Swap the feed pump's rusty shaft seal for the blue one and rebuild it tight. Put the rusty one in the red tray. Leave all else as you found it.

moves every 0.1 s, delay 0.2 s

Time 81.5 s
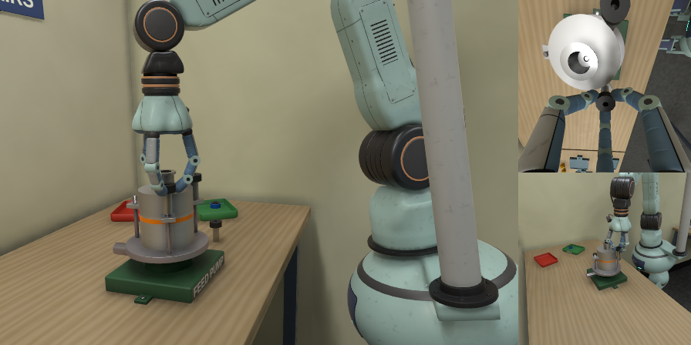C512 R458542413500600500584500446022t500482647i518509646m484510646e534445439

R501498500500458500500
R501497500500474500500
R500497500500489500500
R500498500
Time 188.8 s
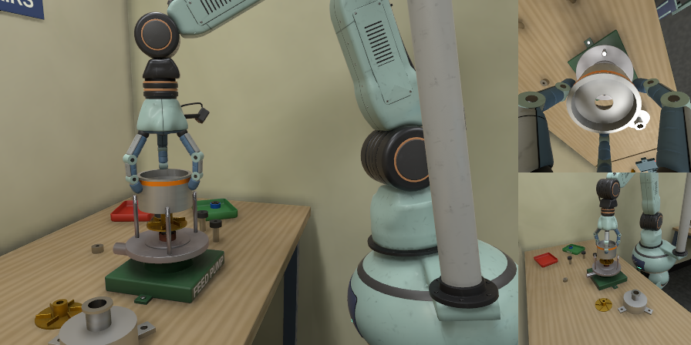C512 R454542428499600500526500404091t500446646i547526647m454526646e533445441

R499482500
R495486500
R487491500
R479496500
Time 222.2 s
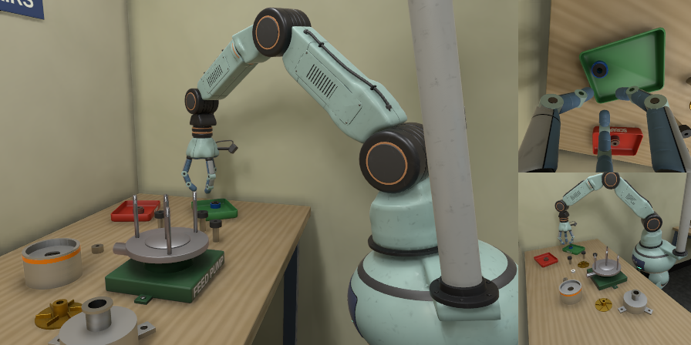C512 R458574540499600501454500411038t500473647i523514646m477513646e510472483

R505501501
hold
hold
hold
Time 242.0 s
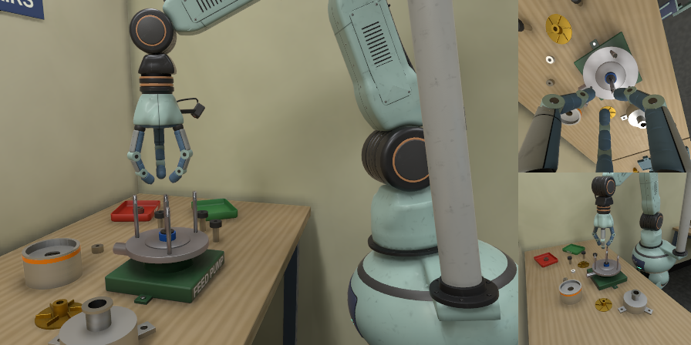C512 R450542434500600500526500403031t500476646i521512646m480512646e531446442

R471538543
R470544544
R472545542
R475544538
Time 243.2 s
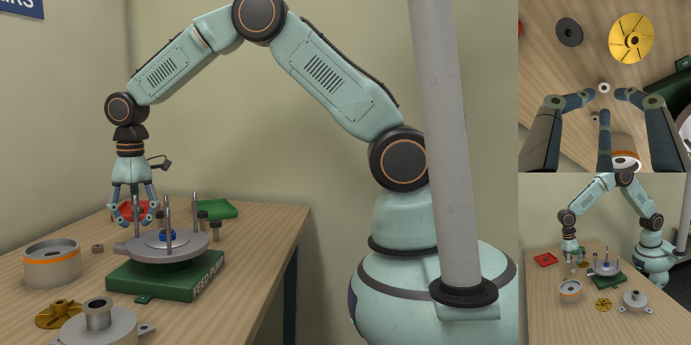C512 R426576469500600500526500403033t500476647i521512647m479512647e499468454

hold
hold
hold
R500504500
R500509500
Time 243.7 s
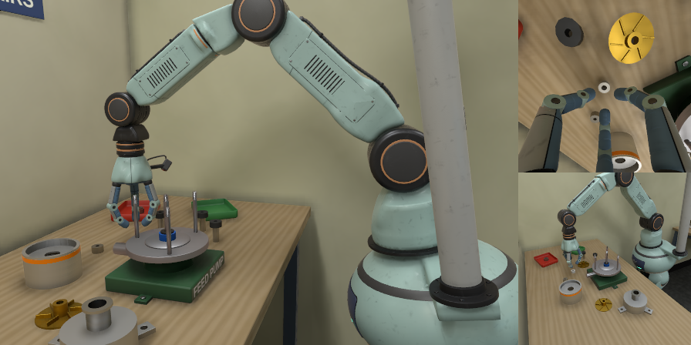C512 R426576469500600500526500403033t500476647i521512647m479512647e499468454

R500517500
R500522500
R499521500
R500517500
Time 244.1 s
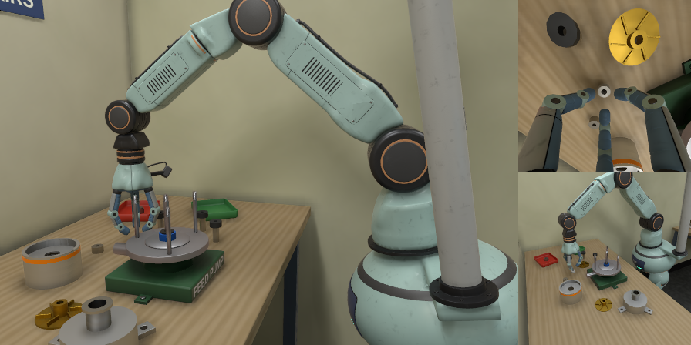C512 R426582469500600500526500403033t500476647i521512647m479512647e498470454

R500511500
R500505500
R500502500
Rt500506500i496497500m505497500
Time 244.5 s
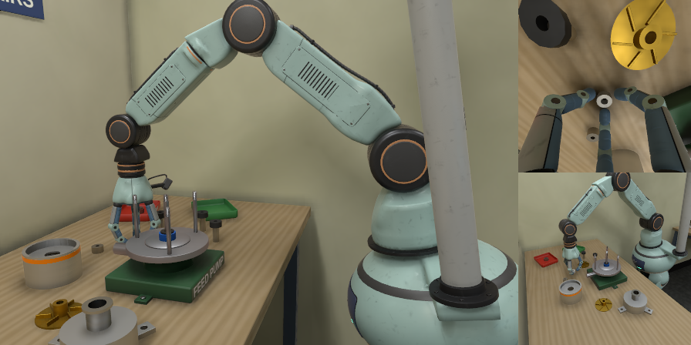C512 R426588469500600500526500403033t500476647i521512647m479512647e495473455

hold
Rt500506500i496497500m505497500
Rt500506500i495498500m505497500
Rt500506500i495498500m505497500
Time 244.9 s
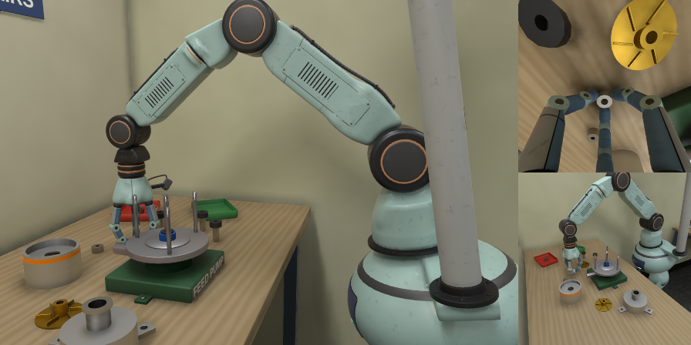C512 R426588469500600500526500403024t500481647i518510647m483510647e495473455

Rt500502499i498499499m502498499
Rt500507496i492495495m509494495
Rt500513493i485491491m516491490
Rt500516491i481489488m520489487
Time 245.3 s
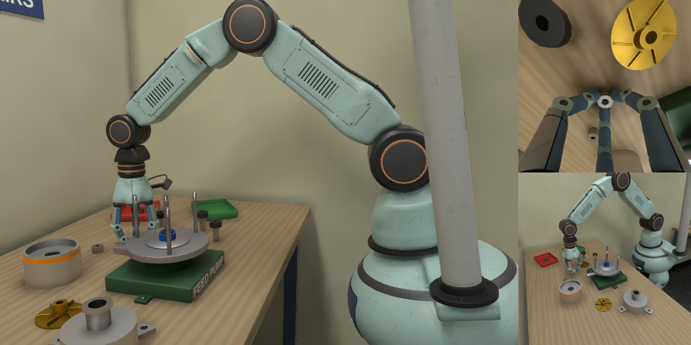C512 R426588469500600500526500403020t500483648i516510647m485509647e495473455

Ri482489489m519489488
hold
Rt500514493
hold
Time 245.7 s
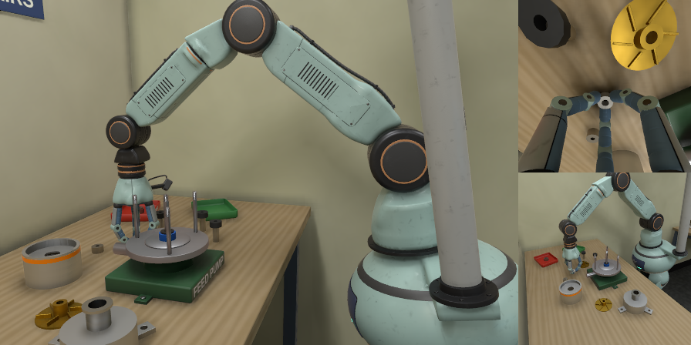C512 R426588469500600500526500403017t500485646i515508646m486509646e495474455

hold
R500498500
R500494500
R500485500
R500477499
R501471498
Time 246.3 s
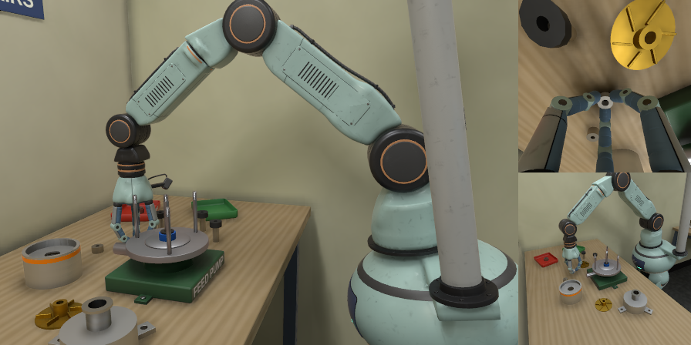C512 R426587469500600500526500403017t500485646i515508646m486509646e495473455

R504469495
R508468488
R513468481
R518468474i481491490
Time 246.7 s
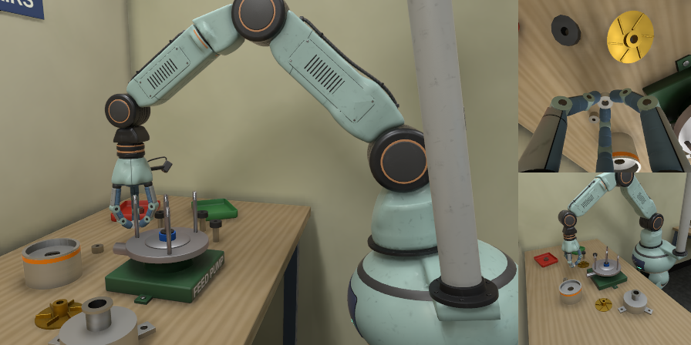C512 R427575468500600500526500403017t500485646i515508646m486509646e500467453

R521467468
R523469466
R524468466
R523470466
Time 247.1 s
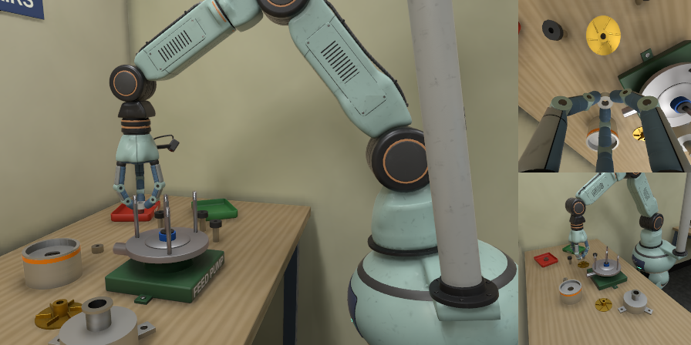C512 R434561457499600500526501403017t500485646i515509646m486509646e511457448

R523472466
R523479467
R522486468
R518493472
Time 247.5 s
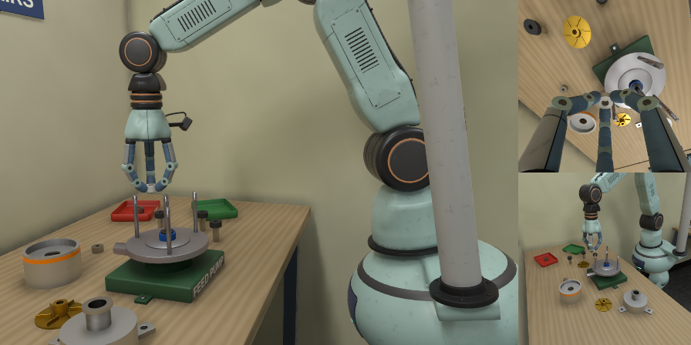C512 R444548442499600500526501403017t500485646i515509646m486509646e525449443

R515498478
R509501486
R504502493
R501503498
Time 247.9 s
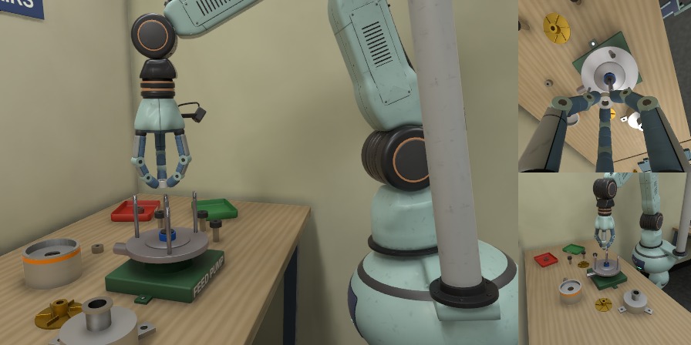C512 R453544430499600500526501403017t500485646i515509646m486509646e532446441

R500504500
hold
hold
hold
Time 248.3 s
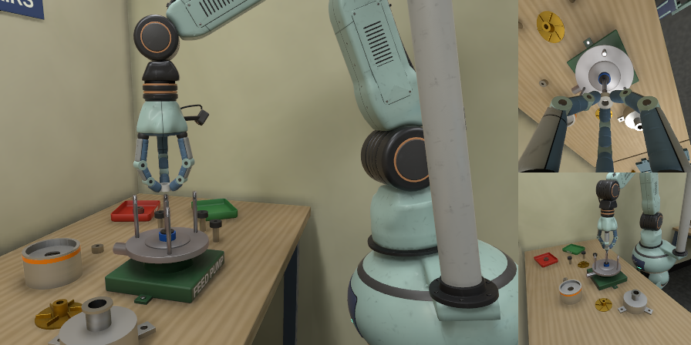C512 R454545428500600500526500403017t500485646i515509646m486509646e533446441

R500501501
R500502501
R501505501
R501507500
R500507500
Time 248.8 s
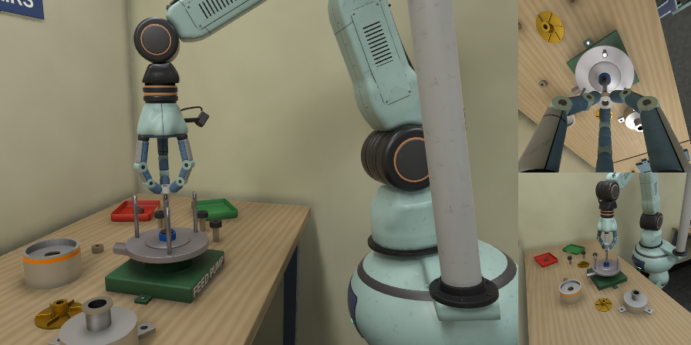C512 R454546429500600500526500403017t500485646i515509646m486509646e532446441

R499505500
hold
hold
hold
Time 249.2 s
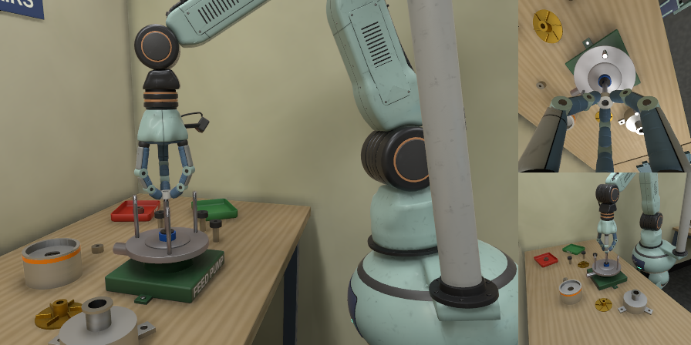C512 R454548429500600500526500403017t500485646i515509646m486509646e531446441

R500502500
R500506500
R500512500
R500517500
R500519500
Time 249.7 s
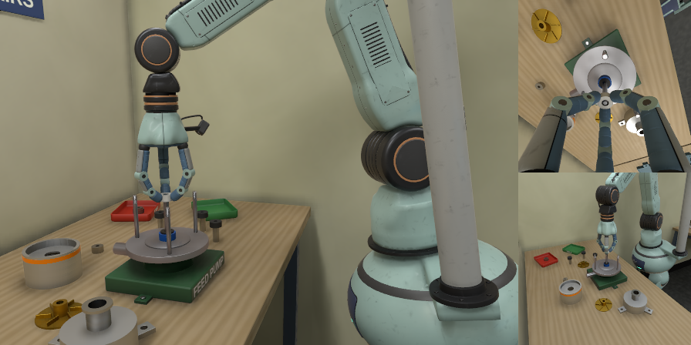C512 R454550429500600500526500403017t500485646i515509646m486509646e531446441

R500520500
R500520500
R500518500
R500515500
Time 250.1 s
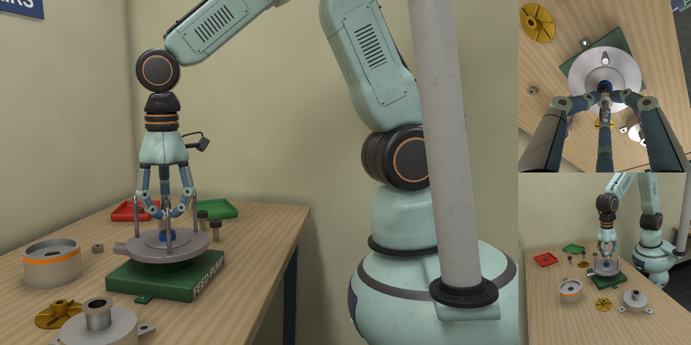C512 R454559429500600500526500403017t500485646i515509646m486509646e527448440

R500510500
R501506500
R500503500t500510495i486492492m515491491
Rt500504499i495497498m505497498
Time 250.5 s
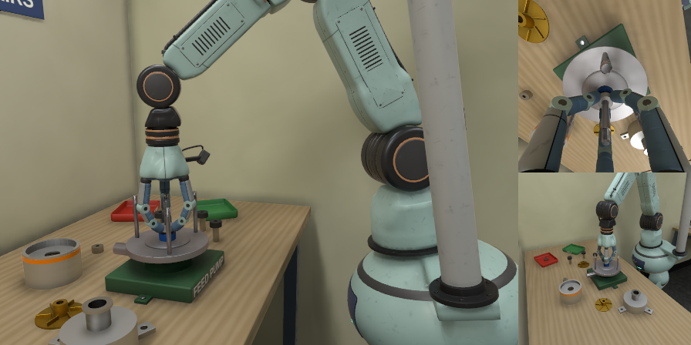C512 R454565429500600500526500403017t500485646i515509646m486509646e523449440

Rt500499500i501501500m499500500
Rt500497500i503502500m497502500
Rt500495500i504502500m496502500
Rt500493500i505503500m495502500
Rt500495500i503501500
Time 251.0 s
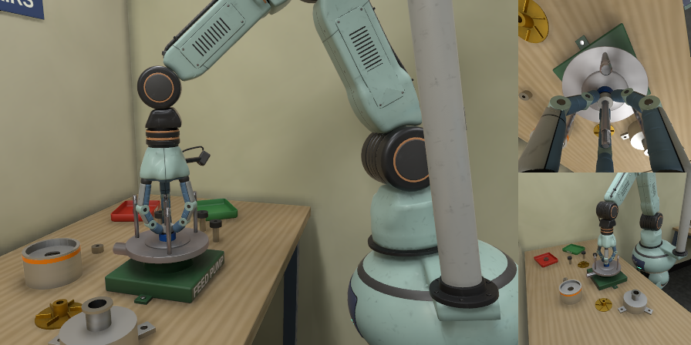C512 R454565429500600500526500403022t500482646i517510646m483510646e523450440

Ri501500500m498501500
hold
hold
R500495500
R500489500
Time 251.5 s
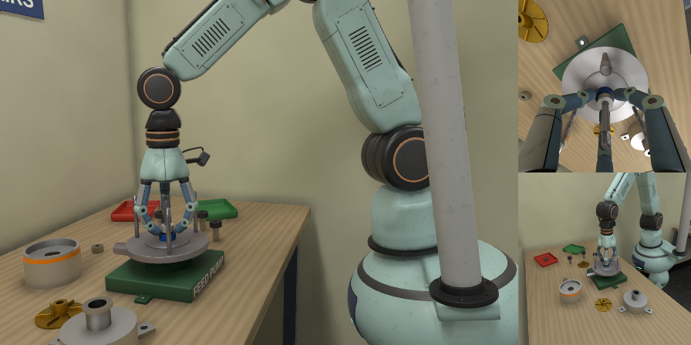C512 R454565429500600500526500403031t500477646i520512646m479512646e523450440

R500477500
R500465500
R501460500
R501462500
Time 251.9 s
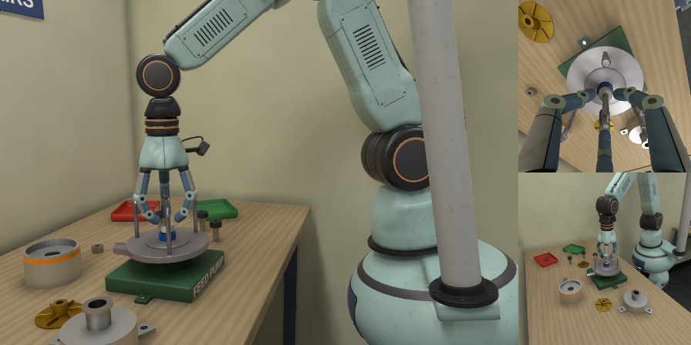C512 R454558429500600500526500403031t500476646i520512646m479512646e526448440

R500473502
R499484506
R497494516
R496503528
